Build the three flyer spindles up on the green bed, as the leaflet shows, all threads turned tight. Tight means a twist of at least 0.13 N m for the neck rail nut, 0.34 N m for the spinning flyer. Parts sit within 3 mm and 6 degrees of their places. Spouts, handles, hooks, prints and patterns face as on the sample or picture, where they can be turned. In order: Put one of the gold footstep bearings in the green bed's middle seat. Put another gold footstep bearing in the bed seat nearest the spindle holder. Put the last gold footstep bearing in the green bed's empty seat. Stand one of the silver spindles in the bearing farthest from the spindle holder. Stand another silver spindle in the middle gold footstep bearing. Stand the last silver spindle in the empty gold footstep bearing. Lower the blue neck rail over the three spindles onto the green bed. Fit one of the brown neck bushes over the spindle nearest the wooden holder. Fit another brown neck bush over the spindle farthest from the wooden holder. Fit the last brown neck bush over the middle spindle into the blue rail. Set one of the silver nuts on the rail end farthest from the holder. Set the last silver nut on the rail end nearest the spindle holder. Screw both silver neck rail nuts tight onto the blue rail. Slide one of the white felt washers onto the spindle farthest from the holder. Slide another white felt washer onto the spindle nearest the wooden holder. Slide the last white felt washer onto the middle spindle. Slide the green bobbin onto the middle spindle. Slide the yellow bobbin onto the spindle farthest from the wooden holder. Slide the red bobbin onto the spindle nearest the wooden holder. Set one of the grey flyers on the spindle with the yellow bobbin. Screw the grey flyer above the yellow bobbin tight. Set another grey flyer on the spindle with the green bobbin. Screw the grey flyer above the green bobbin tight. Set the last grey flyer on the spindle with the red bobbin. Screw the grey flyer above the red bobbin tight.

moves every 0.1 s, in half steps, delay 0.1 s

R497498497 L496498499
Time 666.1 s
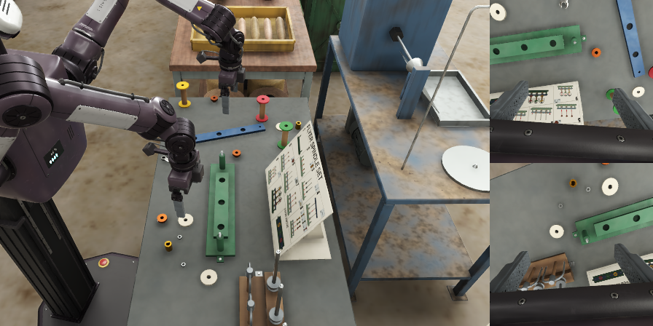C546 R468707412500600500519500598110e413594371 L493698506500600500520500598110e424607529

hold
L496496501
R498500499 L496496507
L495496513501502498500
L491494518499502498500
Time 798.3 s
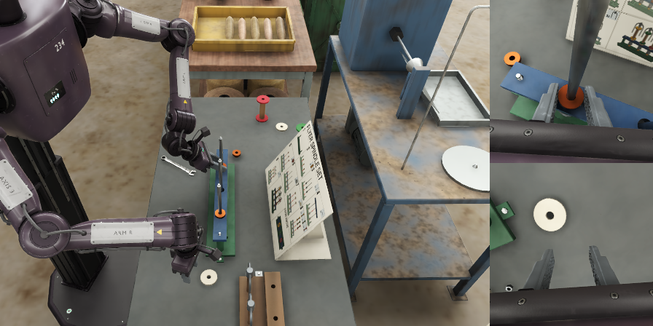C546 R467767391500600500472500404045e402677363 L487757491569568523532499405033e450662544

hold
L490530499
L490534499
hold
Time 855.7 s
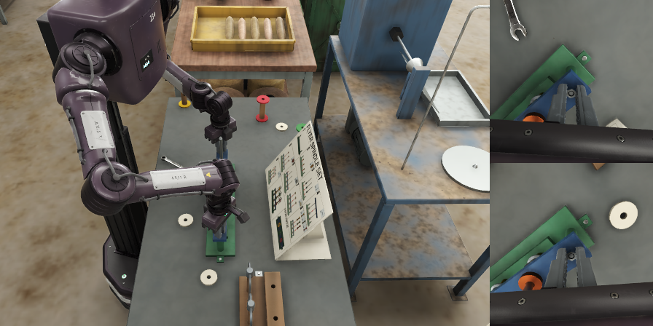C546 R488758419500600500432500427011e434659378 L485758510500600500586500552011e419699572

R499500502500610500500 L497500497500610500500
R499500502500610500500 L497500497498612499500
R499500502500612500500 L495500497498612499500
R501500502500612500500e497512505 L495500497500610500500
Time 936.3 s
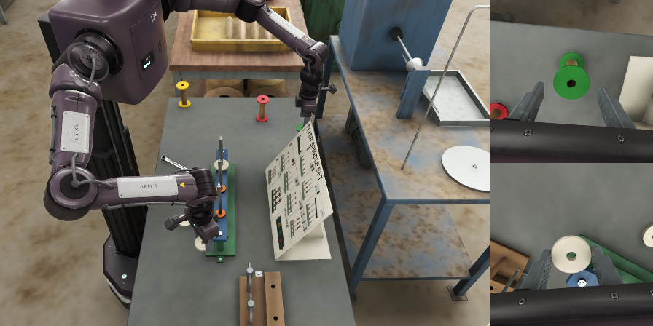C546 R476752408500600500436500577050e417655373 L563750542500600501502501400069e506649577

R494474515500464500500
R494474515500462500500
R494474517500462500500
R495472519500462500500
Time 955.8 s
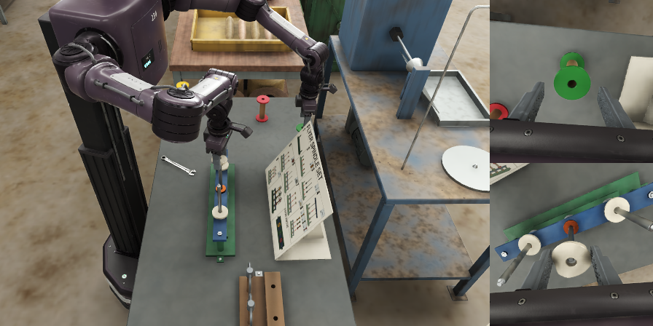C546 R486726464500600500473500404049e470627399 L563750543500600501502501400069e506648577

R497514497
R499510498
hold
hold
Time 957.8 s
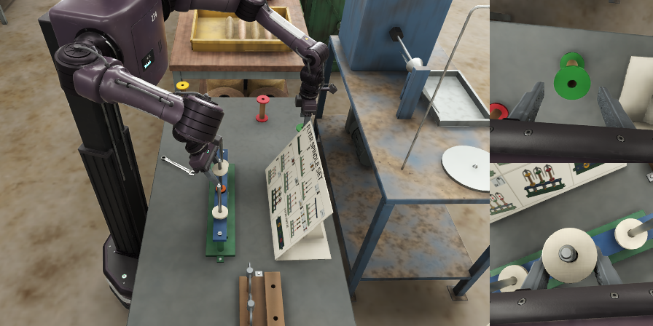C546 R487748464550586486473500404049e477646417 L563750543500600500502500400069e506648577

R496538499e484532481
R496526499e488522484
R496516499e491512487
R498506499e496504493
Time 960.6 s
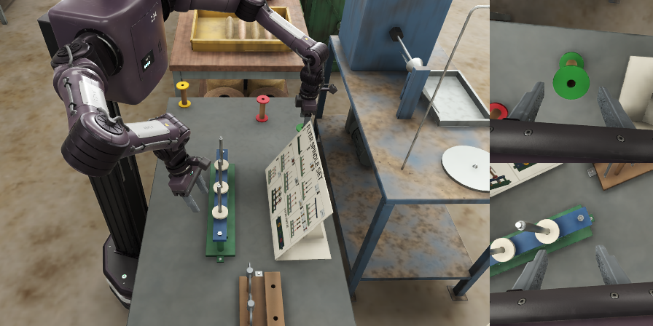C546 R475730426533594491473500404062e433622372 L563750542500600501502501400069e506648577

R549444422506500524500e467500493
R552440429506500526500e504488501
R551440439506502526500e533478509
R546444450507502522500e547464516
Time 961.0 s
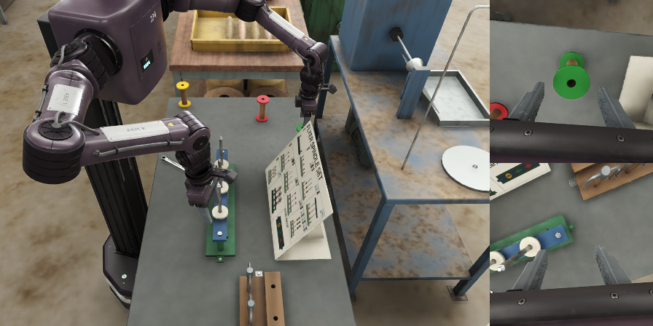C546 R487716407513599497473500404062e423620370 L563750542500600501502501400069e506648577

R537454462504500518500e544466515
R526464472503500513500e538478514
R514480485502500507500e528486511
hold
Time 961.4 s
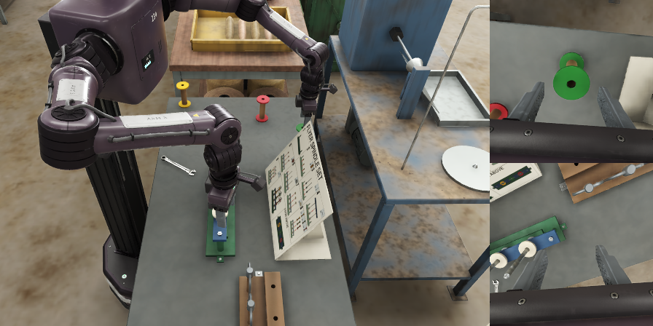C546 R495707399501600500473501404062e429615372 L563750542500600501502501400069e506648577

hold
hold
hold
hold
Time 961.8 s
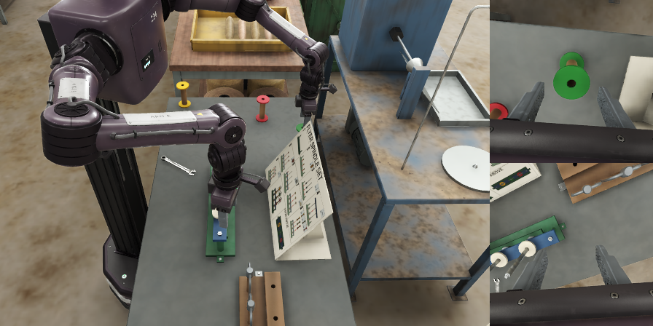C546 R495707399500600500473501404062e430615372 L563750542500600501502501400069e506648577

R499500504
hold
hold
L498508501
L496518501
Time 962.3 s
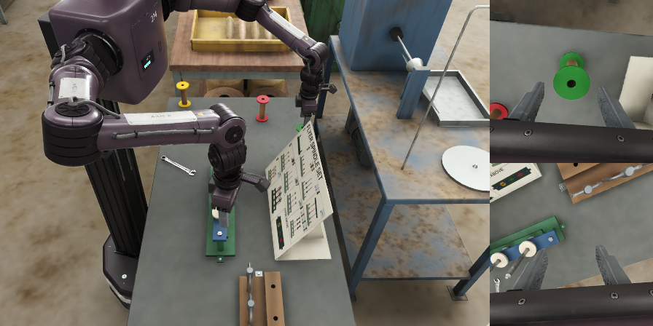C546 R495707399500600500473501404062e430615372 L563750542500600501502501400069e506649577

L496528499498500499500
L498532499
L498526499
L496516501
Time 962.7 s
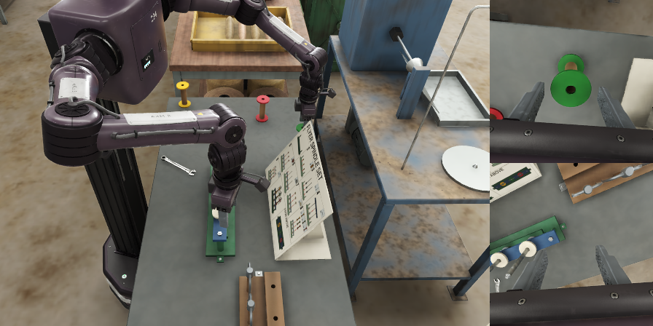C546 R495707399500600500473501404062e430615372 L563757542500600500502500400069e506652574

L498506501
L498502501
hold
L496498501500500500481
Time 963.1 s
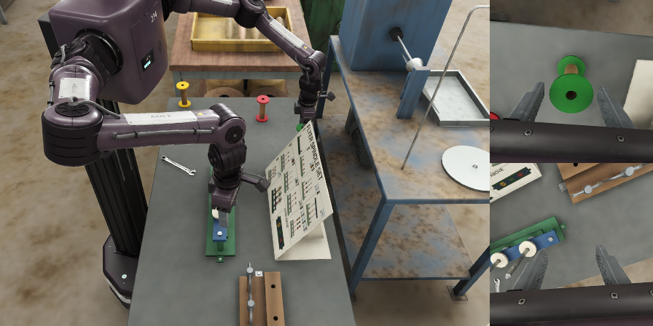C546 R495707399500600500473501404062e430615372 L563759542500600500502500400069e506653574

hold
hold
hold
hold
hold
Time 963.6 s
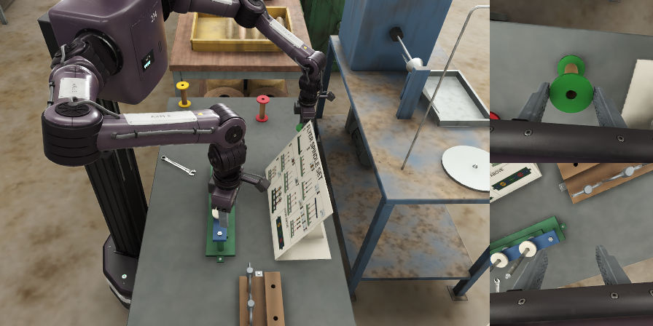C546 R495707399500600500473501404062e430615372 L563759542500600500502500400054e506653574

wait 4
L496496499
hold
hold
hold
L498484501
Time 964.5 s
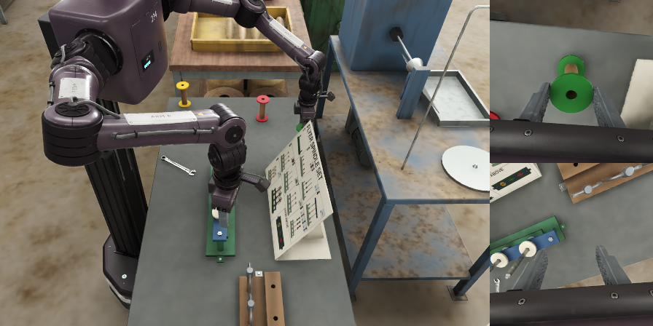C546 R495707399500600500473501404062e430615372 L563758542500600500502500400054e506653574

L494466498
L485444488500504500500
L471428478500510500500
L458420464500516500500
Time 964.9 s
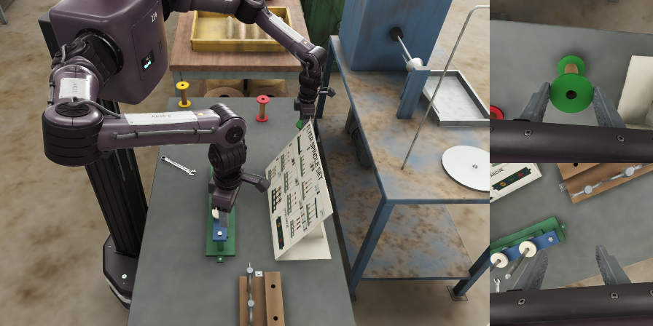C546 R495707399500600500473501404062e430615372 L561750540500600500500500400054e506647580

L446420453500518500500
L441420448500520500500
L439420447500522500500e508454502
L437422446499522502500e512438493
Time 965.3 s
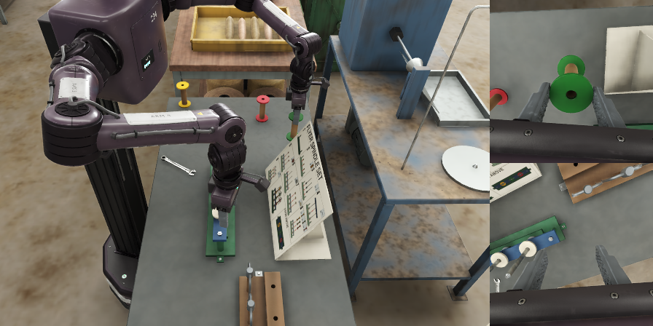C546 R495707399500600500473501404062e430615372 L550732530501600500486500401054e505639585

L438424445499520502500e515428483
Re506498502 L436426444500520500500e512426476
L434428444500522500500e510422470
L433430441499522502500e509420459
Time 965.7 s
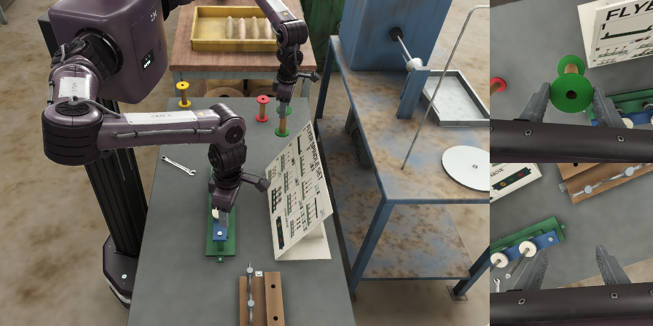C546 R495707399500600500473501404062e430615372 L536716518501600500470500405054e507623582

L429434438499520502500e506420452
L426444435500520500500e504426443
L423456432500522500500e505448441
L421464430500522500500e506466437
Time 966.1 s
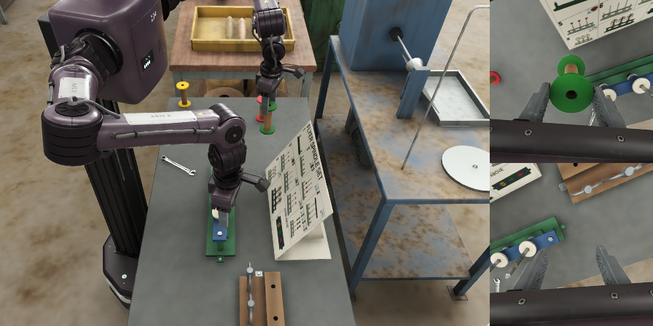C546 R495707399500600500473501404062e430615372 L521703504501600500455500411054e508607571

L418472427499520502500e503462426
L417478429499520502500e500464421
L419482429500522500500
L423486432498520499500
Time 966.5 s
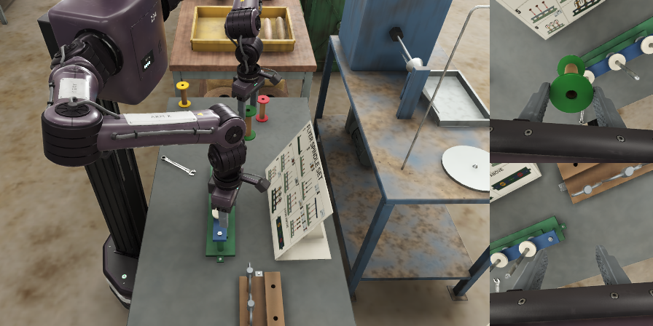C546 R495707399500600501473501404062e430615372 L503697488500600500441500419054e508600554

L429490440498518499500
L447494457499514502500
L464496472499508502500
L483498487
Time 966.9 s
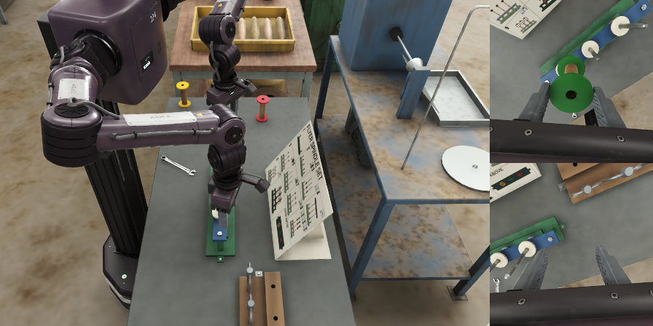C546 R495707399500600501473501404062e430615372 L490696476500600500432500427054e507600542

L494498498
hold
hold
hold
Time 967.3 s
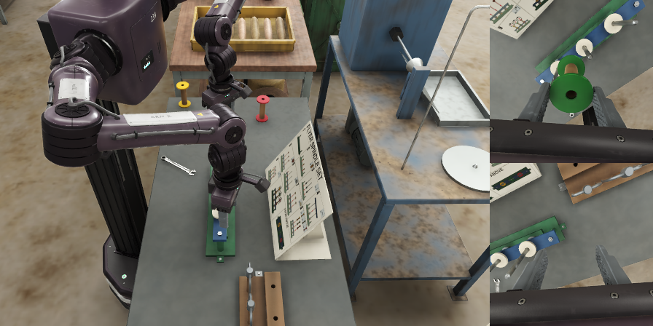C546 R495707399500600501473501404062e430615372 L488696475500600500432500427054e507600542

hold
hold
L499500504
hold
L499498504
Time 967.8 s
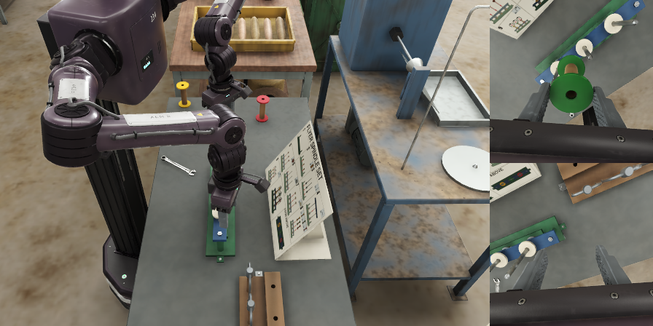C546 R495707399500600501473501404062e430615372 L488696475500600500432500427054e507600542

hold
hold
L495498488
L491498473
L488500458
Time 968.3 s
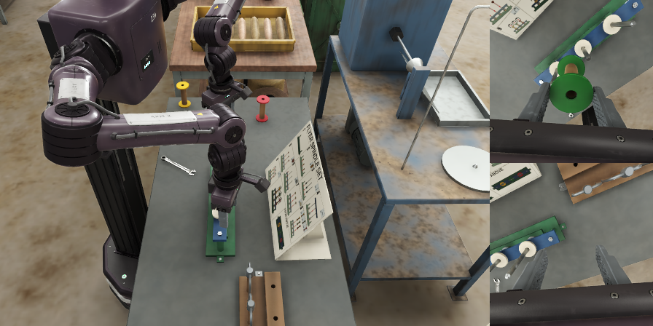C546 R495707399500600500473501404062e430615372 L488695472500600500432500427054e507600539

L488502451502502501500
L490510466
L495518488
L498520501
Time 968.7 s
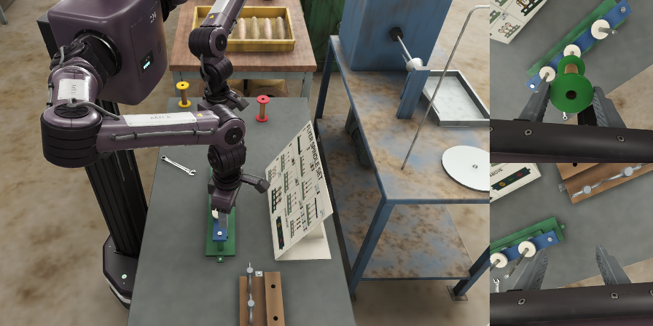C546 R495707399500600501473501404062e430615372 L486698464500600501431501428054e505602530

L498522506e502508494
L499532504e503514490
L498546501e505524487
L498564501e508538484
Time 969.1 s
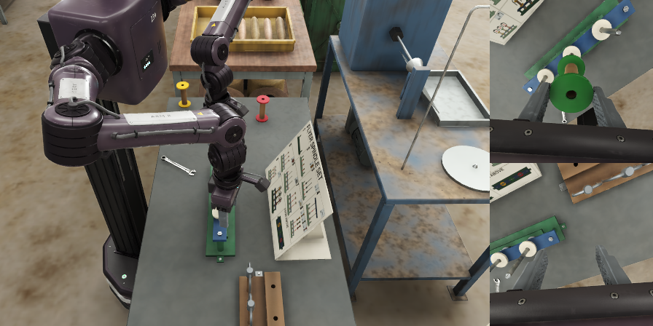C546 R495707399500600500473501404062e430615372 L486706464499600501431500428054e506606528

L499578502e509548482
L499582504e506550479
L499580504e503546480
L499564504498500499500e502536486
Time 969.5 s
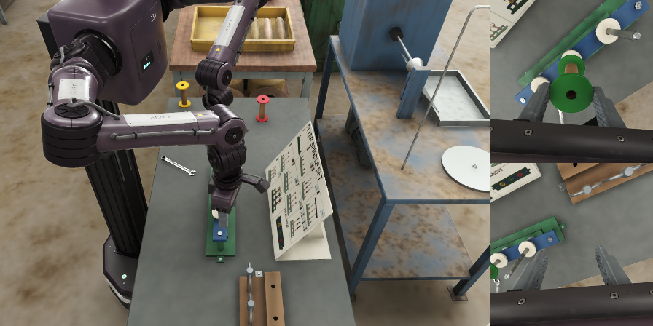C546 R495707399500600501473501404062e430615372 L486724464499600501431500428054e507616524

L497544503
L497528503
L497518503
hold
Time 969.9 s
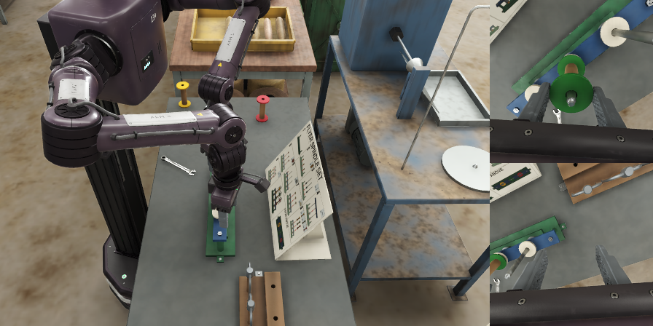C546 R495707399500600501473501404062e430615372 L486731464500600500431500428054e507621522

L499500502
hold
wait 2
L499498504501500498512
hold
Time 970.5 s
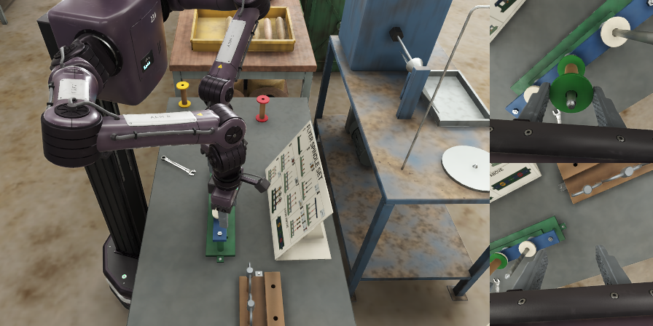C546 R495707399500600501473501404062e430615372 L486731464500600501431500428054e507621522

hold
hold
L498496501
L498484501
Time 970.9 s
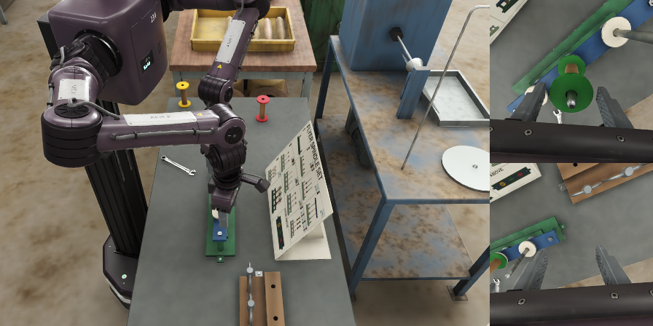C546 R495707399500600501473501404062e430615372 L486731464500600501431501428066e507620522

L499468504
L505446514
L510428525
L518428550
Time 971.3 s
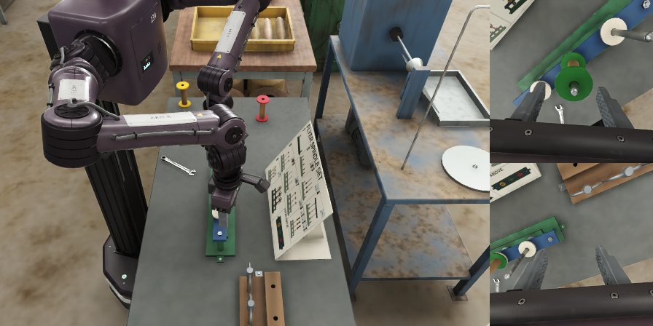C546 R495707399500600501473501404062e430615372 L487720466500600501431501428066e508614527

L526444575
L525470593
L520494604e506482595
L515514607e503494592
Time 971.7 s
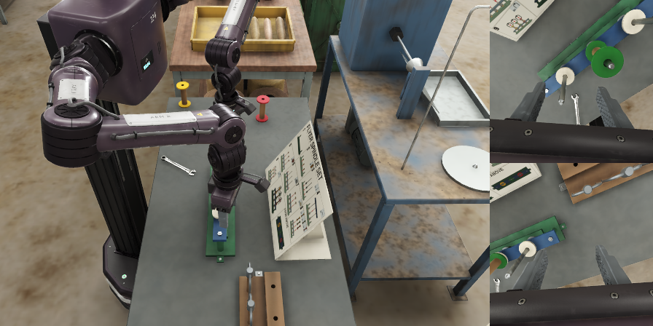C546 R495707399500600501473501404062e430615372 L492713482500600500431500428066e510608542

L514526603e501508591
L512542596e498520578
L512558588e498532572
L510570571500502500500e501562566
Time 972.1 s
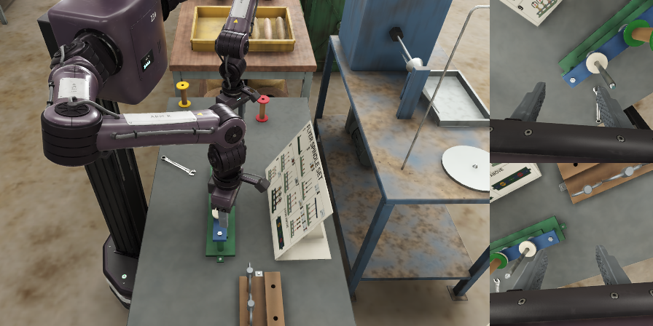C546 R495707399500600501473501404062e430615372 L497722506500600500431500428066e510611566

L507572553e501580560
L504558534e500564533
L502538517
L498518506
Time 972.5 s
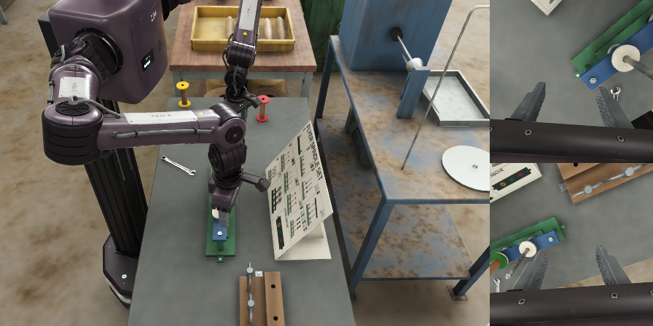C546 R495707399500600500473500404062e430615372 L498735514500600500430500428066e510624574

hold
hold
hold
hold
B493502506
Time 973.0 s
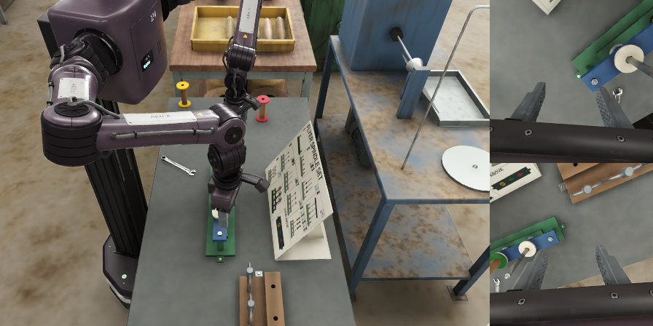C546 R495707399500600501473501404062e430614372 L498736514500600500430500428066e510624574

L499498502 B480505516
B467508527
R487490511498500499500 B456510536
B446512543
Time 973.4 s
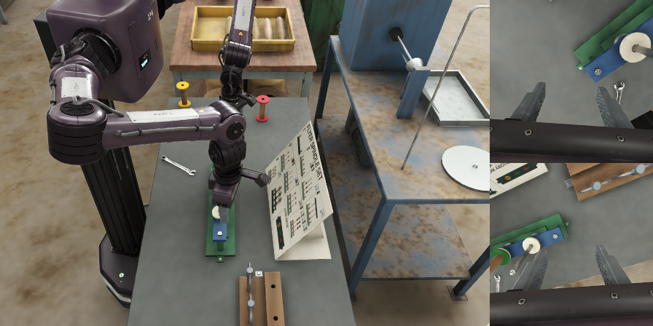C546 R493708409500600501478501402062e427614380 L489736524500600501435500424066e492624588

R495496505 B441513547
B441512547
B444511545
B450511541
